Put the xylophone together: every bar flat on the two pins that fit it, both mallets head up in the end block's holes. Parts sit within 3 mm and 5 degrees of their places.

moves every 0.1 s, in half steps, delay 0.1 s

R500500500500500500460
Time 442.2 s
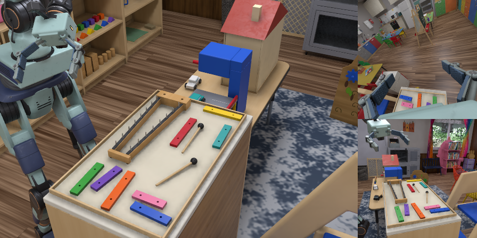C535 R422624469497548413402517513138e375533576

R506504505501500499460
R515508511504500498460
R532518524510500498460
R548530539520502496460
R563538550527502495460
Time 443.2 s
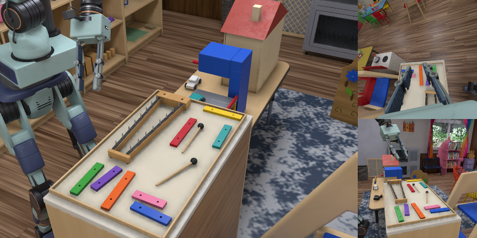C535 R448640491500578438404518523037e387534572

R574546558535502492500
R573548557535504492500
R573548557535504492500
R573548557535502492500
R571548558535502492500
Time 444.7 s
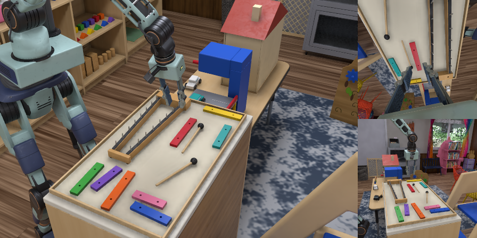C535 R505685537517594529409504542037e427564536

R526588519528504493500
R512572508521502495500e517568450
R501550501511500497500
R497526500504500498500
R497510500501502499500
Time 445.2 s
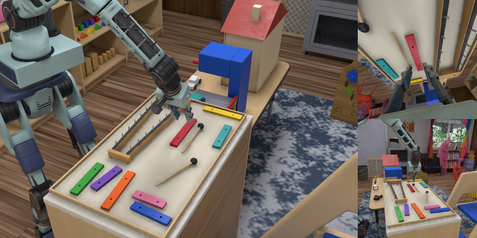C535 R509701539521588544410500544037e431580525

hold
hold
hold
R502506504
R502514510
R503526514500498500500
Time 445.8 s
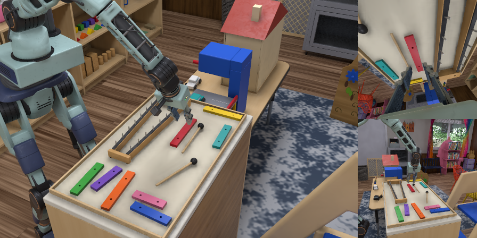C535 R509702540521587543410500544037e432581524

R503534514
R503536508501498499500
R502534504
R500528500
R500522500
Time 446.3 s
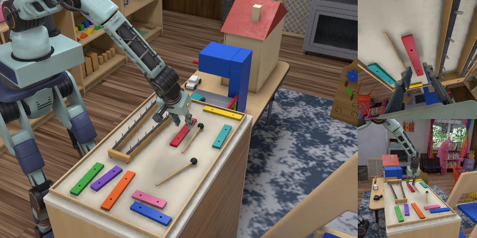C535 R510711543521587544410500543037e434587523

R500516500
R500510500
R500504500
hold
R499500499500500500480
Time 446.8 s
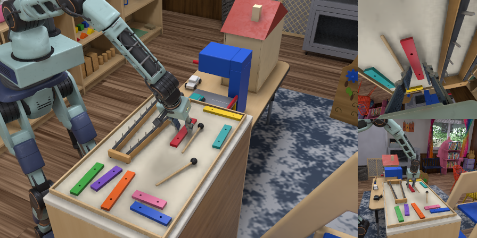C535 R510714543521587544410500543037e435589522

hold
R500500500
hold
hold
hold
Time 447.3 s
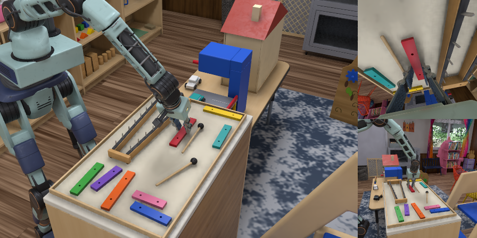C535 R510714543521587544410500543027e435589522

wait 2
R500488500
R500472500
R500454500500510500500
R499444501500520500500
R497448506500528500500
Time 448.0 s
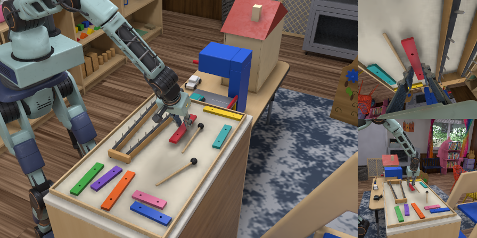C535 R510705543525587542413501550027e432581524

R497456509501534501500
R495464512501536501500
R493466516500536500500
R491470522500534500500
R490472526501536501500
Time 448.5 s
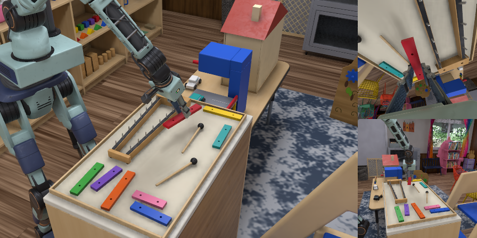C535 R508695546537587532434500575027e425567530

R488478530501536501500
R487482534500536500500
R487488537500536500500
R486492536500536500500
R486494536500534500500
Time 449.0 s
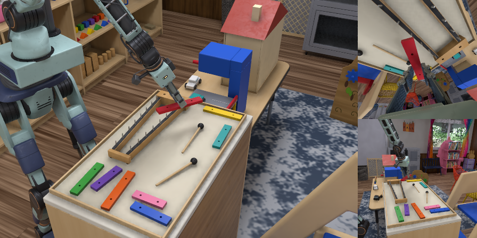C535 R504691555545587518464499593027e421558539

R487496537500534500500
R487498537501536501500
R487500537501536501500e505490530
R486500536500536500500e507494525
R486500536500536500500e512494531
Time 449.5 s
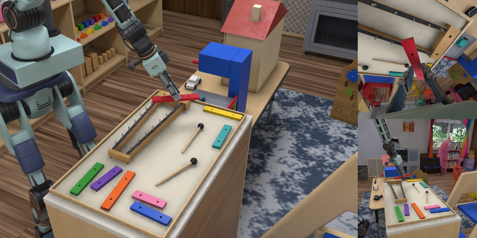C535 R500690565548588502497499600027e423555547

R487502537500534500500e518496536
R487504537500534500500
R486506536500536500500
R486508536500536500500
R487514537500534500500
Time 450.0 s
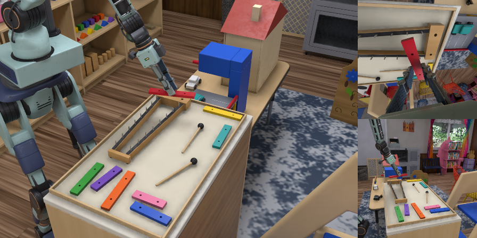C535 R496692575546588486531499595027e428555557

R488520533500530500500
R492524523500520500500
R496524513
R499516504500502500500
hold
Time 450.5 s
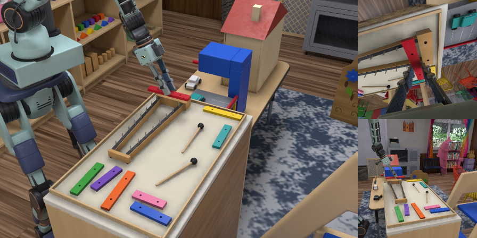C535 R494697581543588479545499589027e436560561

hold
hold
R497500500
R493502499500500503500
R492506500500502503500
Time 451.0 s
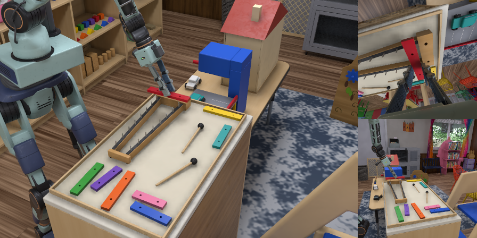C535 R494698581543588479545500589027e436560561

R496508499
R499510499
R500510500
R499512501
R499512501
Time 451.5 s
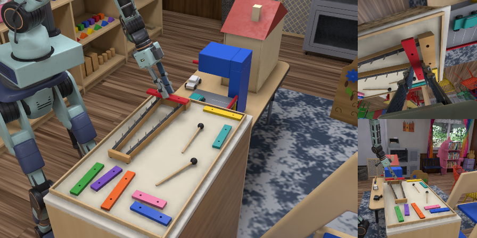C535 R493700581542588478546500589027e437562561

R500510500
R501510501
R500510500
R500510500
R500510500
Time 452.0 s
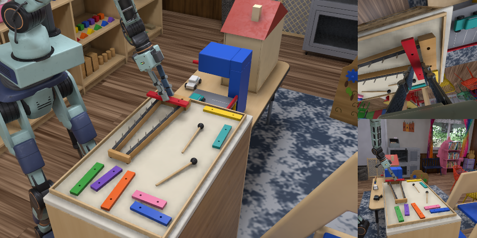C535 R493703581542588478546500589027e440564560

R500510500
R500510500
R500510500
R500510500
hold
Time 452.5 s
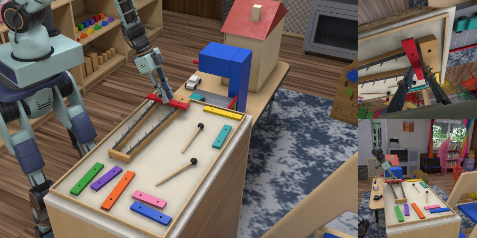C535 R493706581542588478546500589027e442567560

R500500500500500500510
R500500500500500500505
hold
hold
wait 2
R500486500e490490496
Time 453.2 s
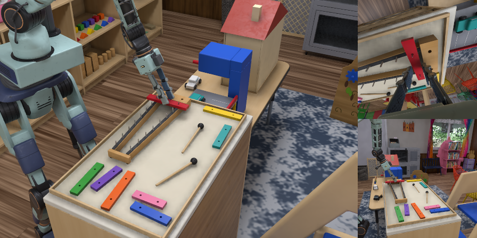C535 R493706581542588478546500589032e442567560

R500470497500502500509e479478497
R494448480500510500500
R486438462500518500500
R478450436500528500500
R471472410500534500500
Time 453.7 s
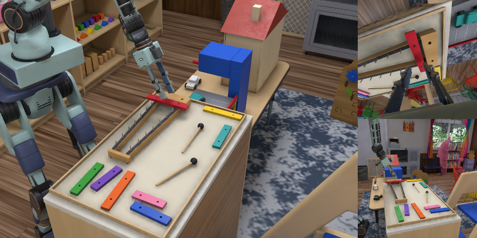C535 R490694573539588473557500582041e431557560

R468490396499538501500
R467498398499538501500
R468500399500538500500
R467500398500538500500e483498465
R465500396500538500500
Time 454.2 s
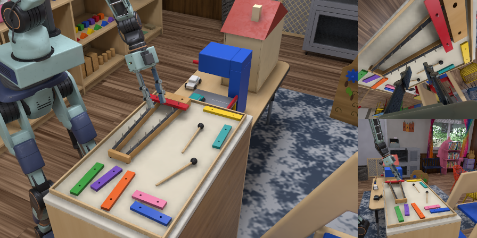C535 R483693548528588463580500560041e425554552

R465500396499538501500
R467500398499538501500
R470500398499536501500
R467500395500536500500
R467500395500538500500
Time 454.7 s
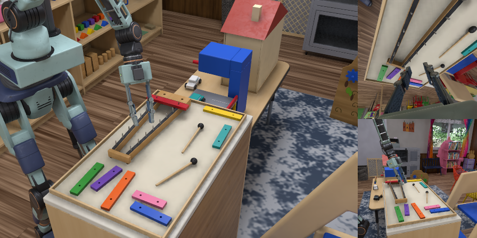C535 R474693519513589455596500529041e421555544

R467500398497538500500
R467500395497538500500
R468500396500536500500
R467500395500538500500
R468510399497538500500
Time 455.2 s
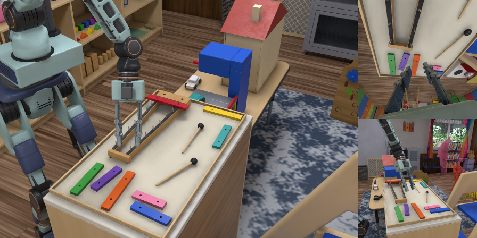C535 R465693488495589454599500490041e418560533

R470524403497536500500
R478548424499530501500
R487562452500526500500
R495556476499516499500
R500538492499506499500
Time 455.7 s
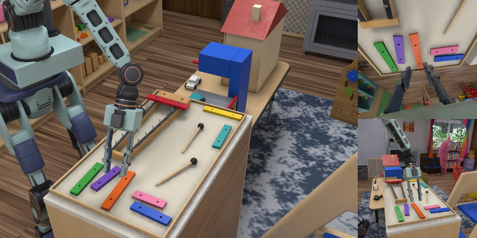C535 R459704471482589457593501464041e422573521

R501518501499502499500
hold
hold
hold
R504504498
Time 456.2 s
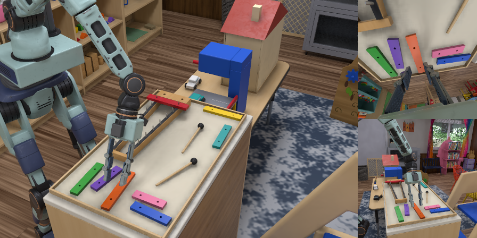C535 R460707471482588457593501463041e423575521

R506510497
R507518498499500499500
R507526498
R504526498
R501524499
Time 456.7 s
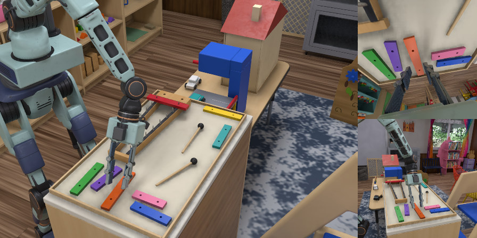C535 R461712470483588456593500463041e426579520

R500518500
R500510500
R500504500
hold
R500500500500500500477
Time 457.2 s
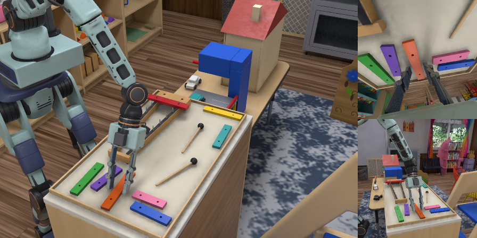C535 R461715470483588456593500463041e427581520

R500500500
hold
hold
hold
hold
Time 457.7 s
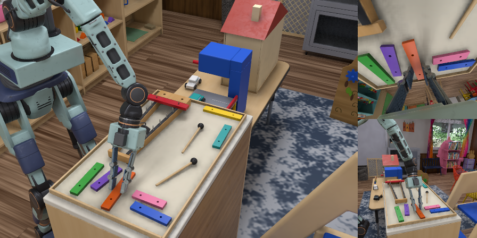C535 R461715470483588456593500463027e427581520

hold
hold
R500488500
R500470500500498500500
R502442504500492500500
R503422511500484500500
